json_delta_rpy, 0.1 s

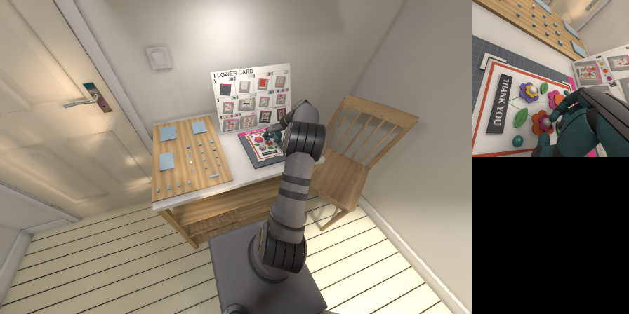R 495 -208 27, -5 -6 -100, 63 77 -8, 12, tips 14 22 90, 15 56 91, 5 37 62. Base. Head -18 50. Camera 13 135 578, 61 -20 -77, -31 -95 0

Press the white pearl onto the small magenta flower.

{"arm": {"grip": 0.15}}
